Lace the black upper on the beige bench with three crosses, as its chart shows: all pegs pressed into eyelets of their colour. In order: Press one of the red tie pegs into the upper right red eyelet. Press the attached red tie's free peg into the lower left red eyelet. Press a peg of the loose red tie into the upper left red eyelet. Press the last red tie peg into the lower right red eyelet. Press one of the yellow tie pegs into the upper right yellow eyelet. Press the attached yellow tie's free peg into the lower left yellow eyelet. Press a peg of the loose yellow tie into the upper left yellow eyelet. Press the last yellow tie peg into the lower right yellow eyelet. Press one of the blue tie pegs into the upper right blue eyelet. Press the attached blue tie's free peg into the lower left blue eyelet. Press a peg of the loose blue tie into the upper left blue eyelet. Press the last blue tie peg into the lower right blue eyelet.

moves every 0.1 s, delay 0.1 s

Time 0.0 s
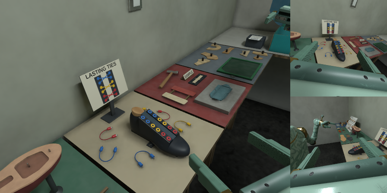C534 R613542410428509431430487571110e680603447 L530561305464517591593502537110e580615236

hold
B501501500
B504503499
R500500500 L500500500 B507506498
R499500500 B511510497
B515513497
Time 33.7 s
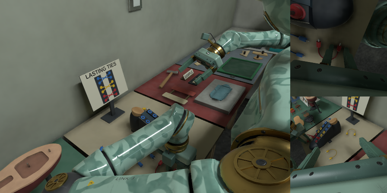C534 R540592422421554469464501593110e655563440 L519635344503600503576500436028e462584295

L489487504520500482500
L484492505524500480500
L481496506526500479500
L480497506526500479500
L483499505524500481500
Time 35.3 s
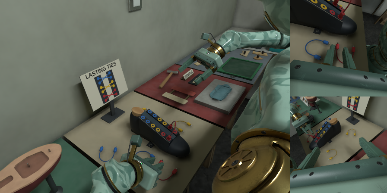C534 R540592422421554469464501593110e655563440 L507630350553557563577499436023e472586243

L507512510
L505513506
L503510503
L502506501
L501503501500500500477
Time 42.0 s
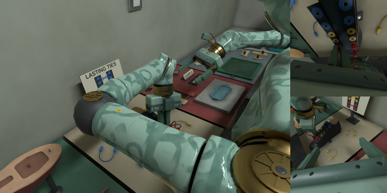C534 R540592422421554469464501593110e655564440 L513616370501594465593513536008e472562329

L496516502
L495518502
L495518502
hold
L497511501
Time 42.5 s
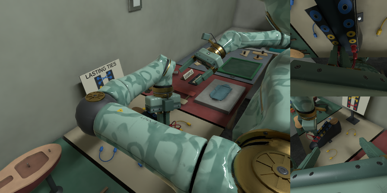C534 R540592422421554469464501593110e655564440 L512618371501593464592513536008e473562330

L498507501
L499503500
L500500499
L500499499
hold
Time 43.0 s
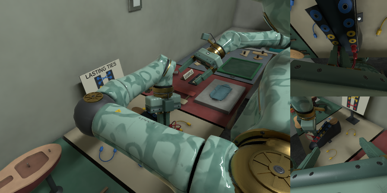C534 R540592422421554469464501593110e655564440 L512618371500594466593513536008e472562330

hold
L500500500
L499500500500500500511
hold
hold
hold
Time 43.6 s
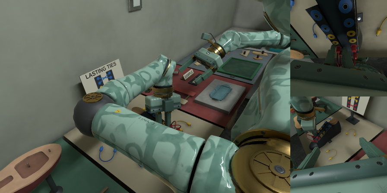C534 R540592422421554469464501593110e655564440 L512618371501594466593512536019e472562329

L500500500
L499498503501497500500
L498494507502494499500
L498488513503488497500
L499483517505483496504
L503486514507477495500
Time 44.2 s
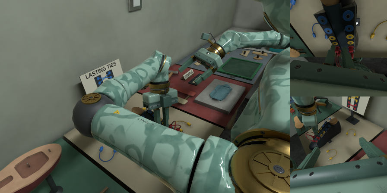C534 R540592422421554469464501593110e655564440 L511614375507595470588509547021e472562329

L507492509508473494500
L509497503508475494500e493530484
L511500500506480495500
L515505496504487497500
L517509493
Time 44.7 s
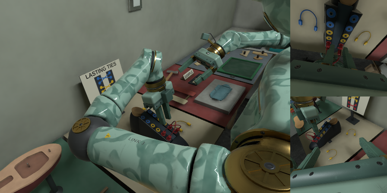C534 R540592422421554469464501593110e655564440 L516611378525596488562494578023e469573323

L518511491
L517510491500500500500
L514509492
L510507494
L506504497
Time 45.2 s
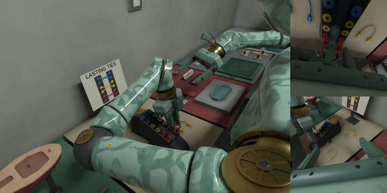C534 R540592422421554469464501593110e655564440 L524617374525596490560493580023e470580322

L503501499500500500477
L501500499
hold
hold
hold
L501497499499500499500
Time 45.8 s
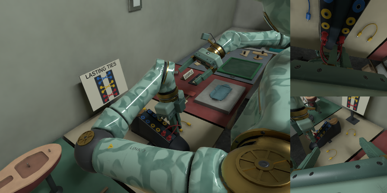C534 R540592422421554469464501593110e655564440 L525617373525596490560493580009e470581322

L501495499498501499500
L500495500494502498500
L498497500491502496500
L498498500491502496500
L499498501493501497500
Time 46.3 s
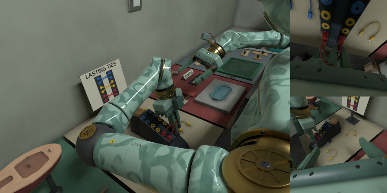C534 R540592422421554469464501593110e655564440 L524616373529594480562498579009e471579324

hold
hold
hold
L500500500498500501500
L500500501497500501500
L500501501
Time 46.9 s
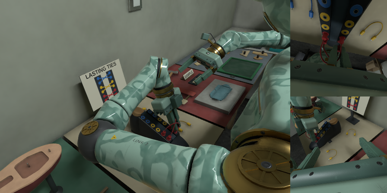C534 R540592422421554469464501593110e655564440 L524616374530592475562501578009e472577326

L499503500
L498504500
L498505501
L499506501
L498509501500499501500
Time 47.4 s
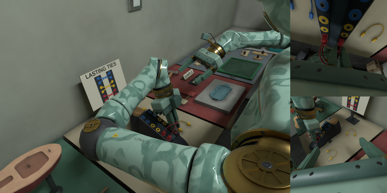C534 R540592422421554469464501593110e655564440 L524617374530592473562503578009e473577327

L497511502
L497514502
L496516503
L496518503
L496518503
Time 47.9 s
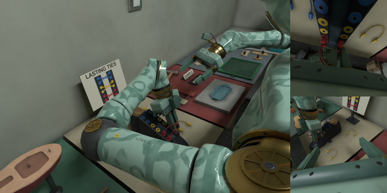C534 R540592422421554470464501593110e655564440 L523618374531591472562503579009e473578327

L497515502
L498511501
L498508501
L499504500
L500500500
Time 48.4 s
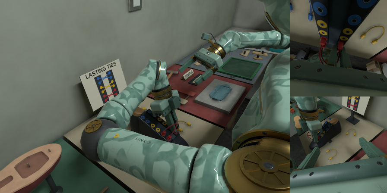C534 R540592422421554469464501593110e655564440 L523619375531591472562503579009e473578327

L500500500501500501500
hold
L500499500
hold
R500500499500499500460
R499502497500496500460 L500500500
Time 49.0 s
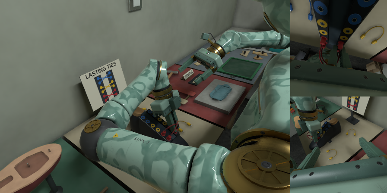C534 R540592422421554469464501593110e655564440 L523619375530592473561503579009e473578327

R497505494500491500460 L500500500500500500510
R494510489501483500460
R492514485501475500465 L499500500
R491518481501468500500 L496496503
R490519478501465500500 L492490507
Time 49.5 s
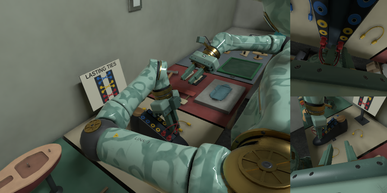C534 R538596418430554453444501583032e648573444 L523619375530592473562503579019e473578327

R490519478501463500500 L486481512
R491519479501463500500 L480475514501501501540
R492520480501463500500 L478477508505504504540
R493521480501464499500 L478483498509508508540
R493520481502464499500 L475488485514513512540e483486476
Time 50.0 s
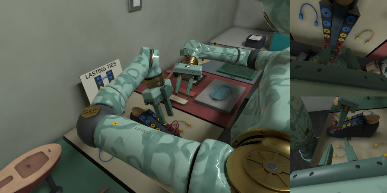C534 R533606408473554421405500532032e619587448 L515610380527593475563503577056e472568328

R492520483502464500500 L471490476518518515540
R493524484501464500500 L465489466517524513515
R496528484501466500500 L460486458514528510500
R500531486501472500500 L459485454510530505500
R503531489501478501500 L461485453508531502500
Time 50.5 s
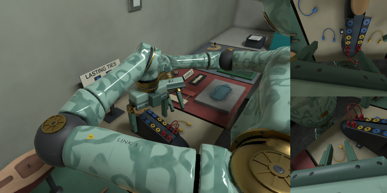C534 R529619399526555421405501470032e587584444 L499604367502600497586500551110e461560307

R505526492501486501500 L465486459513528502500
R504518495501492501500 L470487467522523502500
R503509498 L477489476529518502500
R501503499 L482490484532514501500
R500500500500500500500 L485491489534511500500
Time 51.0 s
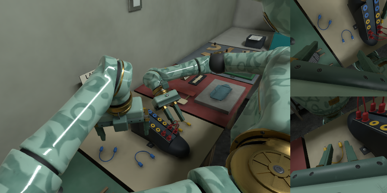C534 R531630395543557430415501448032e577585440 L482597348502596529600496506110e458561265

L487490490534510499500
L489489489533509499500
L490489490530508500500
R501500500 L492492493522505500500
L493494495514503500500
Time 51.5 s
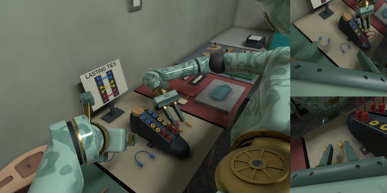C534 R531630395543556430415501448032e577585440 L476592342512565575599498486110e477561229

L496497498507502500500
hold
hold
hold
hold
R501502497500500500491
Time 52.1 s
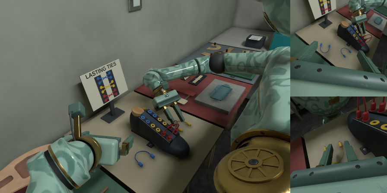C534 R531630395543556430415501448032e577585440 L474591341515554583598500482110e482558225

R502506495
R503509494
R503511494500501500500
R502510495
R502507497
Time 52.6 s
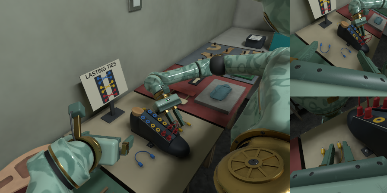C534 R532634393543556430415501448023e578587439 L474591341515554583598500482110e481558225

R501504499
R501502499500500500477
hold
hold
hold
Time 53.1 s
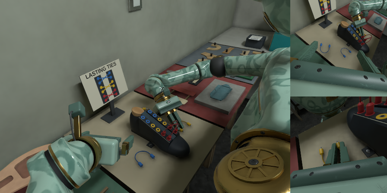C534 R532636392543556429414501448009e578589439 L474591341515554583598500482110e481558225

R500499500
R500495500501502500500
R499488500503505501500
R499478500505511503500
R498469500507516504500
R497458500510522505500
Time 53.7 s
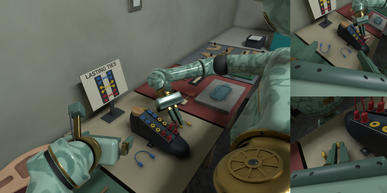C534 R531631392536560429411501455009e582588441 L474591341515554583598500482110e481558225

R495449500513526506500
R493449500515529505500e525490511
R492456499515531502500
R490467498515531499500
R488475497516531497500
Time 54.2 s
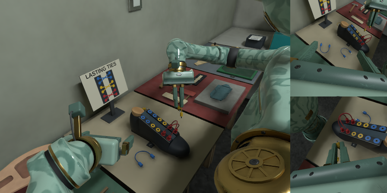C534 R528606392495580440400499506009e595583447 L474591341515554583598500482110e481558225

R488482496517531496500
R488485496517532495500
R489486496516531494500
R490486497516531494500
R490486497516531494500e464469488
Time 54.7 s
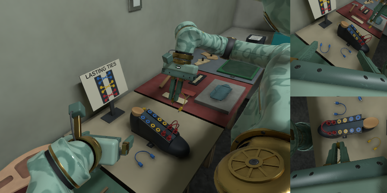C534 R521597391479594474418498557009e587572447 L474591341515554583598500482110e481558225

R491486496516531493500e461467483
R491487495515532491500
R491489494513531489500
R491491492511531487500
R491492490510531486500e468465468
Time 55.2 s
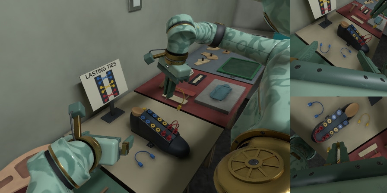C534 R516591388491599509459488590009e568555439 L474591341515554583598500482110e481558225

R492494489508531486500e472466466
R492495488507530485500e475474466
R492496488505528486500e477482467
R492498489505526487500e480488469
R493508492503519490500e485499478
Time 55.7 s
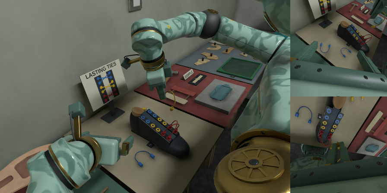C534 R511588383525595518507480598009e553540421 L474591341515554583598500482110e481558225

R493520496502512494500e488509486
R493530500e491520495
R493533502500502500500
R495527502
R497518502
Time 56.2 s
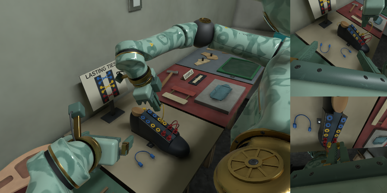C534 R508601382536592516520476595009e547546415 L474591341515554583598500482110e481558225

R498509501
hold
hold
hold
hold
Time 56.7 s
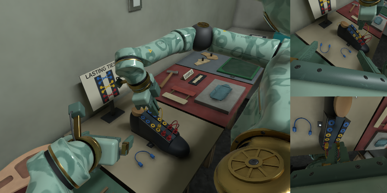C534 R507604382535592516520476595009e546549415 L474591341515554583598500482110e481558225

hold
hold
R500502501
R499505502
R499507502
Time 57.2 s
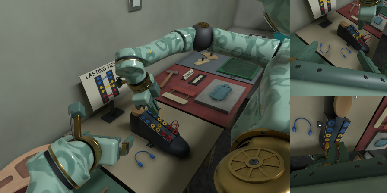C534 R507605383535592516520476595009e547549415 L474591341515554583598500482110e481558225

R499507501
R501507502
R504507504
R509505505
R512503506
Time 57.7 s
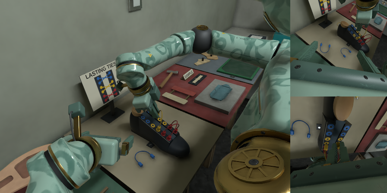C534 R507609384535592516520476595009e547552416 L474591341515554583598500482110e481558225

R510503505
R506504503
R502503501
hold
hold
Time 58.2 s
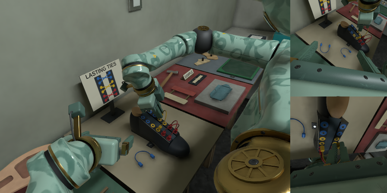C534 R510611386536592516520476595009e549553420 L474591341515554583598500482110e481558225

hold
R500500500504501500500
R500501500508502499500
R500502499
R499503500
R499505502
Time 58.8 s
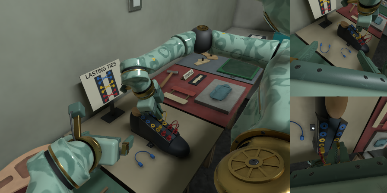C534 R510611386537590521522469593009e547552417 L474591341515554583598500482110e481558225

R499505502
R499506501
R498508502
R498511503
R497514503
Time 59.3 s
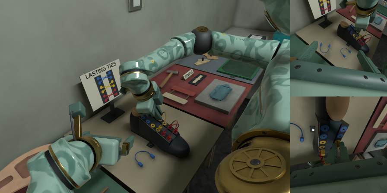C534 R510613386538590522522469593008e547553416 L474591341515554583598500482110e481558225

R497516504
R496518504
hold
hold
R498512504
